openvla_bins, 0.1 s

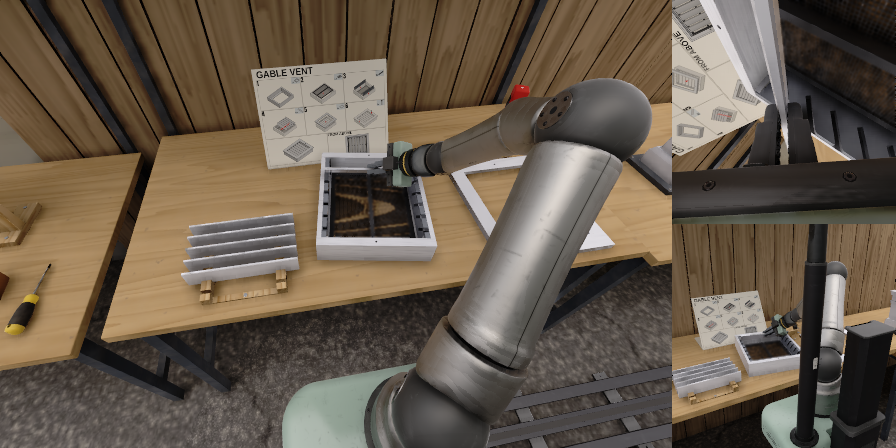R 103 -156 872, -64 -3 77, -1 100 3, 6. Base. Camera 696, 0 -62 -78

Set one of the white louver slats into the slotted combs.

128 128 130 129 129 128 0 128 128 128
